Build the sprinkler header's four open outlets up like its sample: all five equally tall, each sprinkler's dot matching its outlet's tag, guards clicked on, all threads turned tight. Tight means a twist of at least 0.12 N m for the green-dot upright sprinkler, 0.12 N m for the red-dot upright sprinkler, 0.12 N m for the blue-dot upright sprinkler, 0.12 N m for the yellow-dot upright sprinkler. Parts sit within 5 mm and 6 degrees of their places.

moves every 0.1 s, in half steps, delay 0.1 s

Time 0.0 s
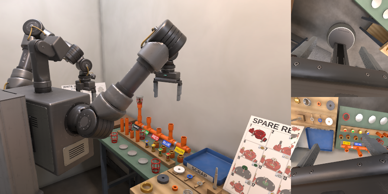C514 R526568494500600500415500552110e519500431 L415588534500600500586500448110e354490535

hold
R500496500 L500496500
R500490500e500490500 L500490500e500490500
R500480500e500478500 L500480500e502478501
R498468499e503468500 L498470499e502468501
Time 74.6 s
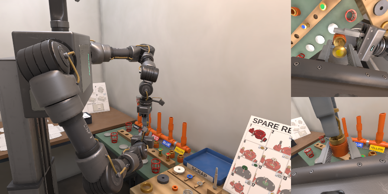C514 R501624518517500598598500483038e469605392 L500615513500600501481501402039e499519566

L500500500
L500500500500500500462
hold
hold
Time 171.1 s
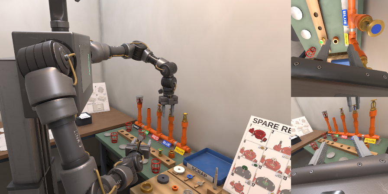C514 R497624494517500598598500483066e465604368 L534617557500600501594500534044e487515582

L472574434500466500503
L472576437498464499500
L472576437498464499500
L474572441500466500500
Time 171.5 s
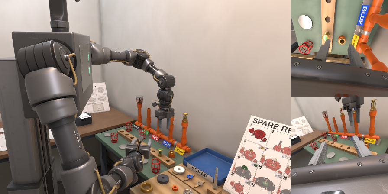C514 R497624494517500598598500483066e465604368 L527633543500600500582500557047e490527578

L478570446500468500500
L482558457500474500500e510542470
L485548466500480500500
L492534481498486499500
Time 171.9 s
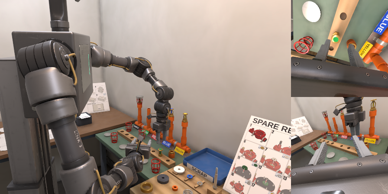C514 R497624494517500598598500483066e465604368 L523647533499600501568500574047e493539571

L494522491498492499500
hold
hold
L500500500500500500500
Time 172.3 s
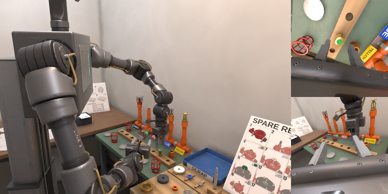C514 R497624494517500598598500483066e465604368 L522651531500600500563500577047e493543568

hold
hold
hold
L500506500
L501516498
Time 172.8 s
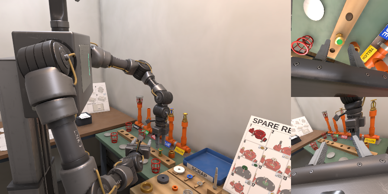C514 R497624494517500598598500483066e465604368 L522651531500600500563500577047e493543568

L501532498
L500544500
L500548500
L500540500
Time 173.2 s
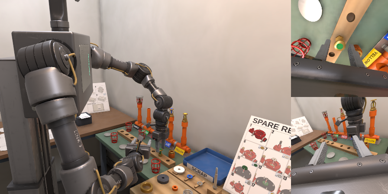C514 R497624494517500598598500483066e465604368 L522659531500600500563500577047e493548566

L498530499
L500516500
L500508500
L500502500
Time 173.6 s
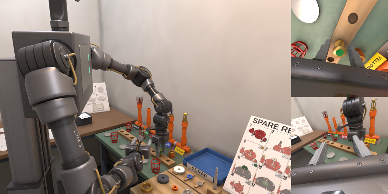C514 R497624494517500598598500483066e465604368 L522665530500600500563500577047e492552563

hold
L500498500500500500460
L500500500500500500460
L500500500500500500460
hold
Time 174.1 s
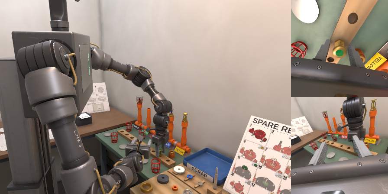C514 R497624494517500598598500483066e465604368 L522665531500600500563500577040e492553563

L500500500500500500468
hold
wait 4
L500486500
L500474500500498500500
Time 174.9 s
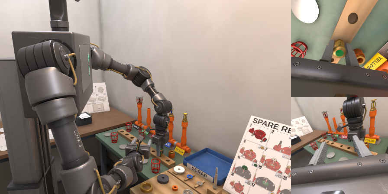C514 R497624494517500598598500483066e465604368 L522665531500600500563500577029e492553563

L500468500500490500500
L498466499500482500500
L500466500500472500500
L502468501500464500500
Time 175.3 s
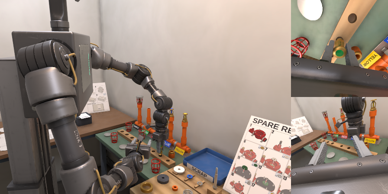C514 R497624494517500598598500483066e465604368 L522659530500600500558500582029e492549566

L502470501500462500500
L502470501500462500500
L502468501500460500500
L504468501500462500500
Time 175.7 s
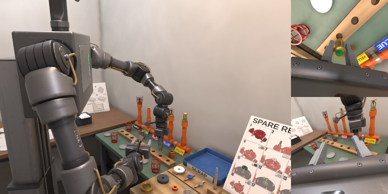C514 R497624494517500598598500483066e465604368 L523652531500600500533500594029e491547569

L504470501500462500500
L506472502500462500500
L508470503500462500500
L511472506500462500500
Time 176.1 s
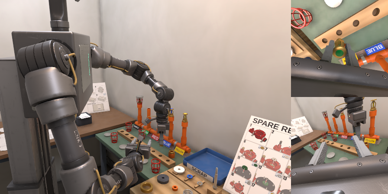C514 R497624494517500598598500483066e465604368 L524645531500600500504500600029e490545571

L517478508500462500500
L521484508502462501500
L524492508500462500500
L526502509500462500500
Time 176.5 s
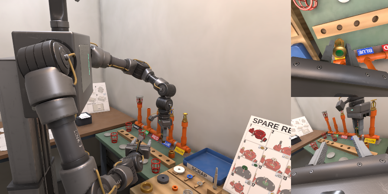C514 R497624494517500598598500483066e465604368 L527640533500600500476500597029e491543572

L524512511500462500500e507506488
L523516510500462500500e505510486
L521518508500462500500e502514487
L518520509500462500500e504516485
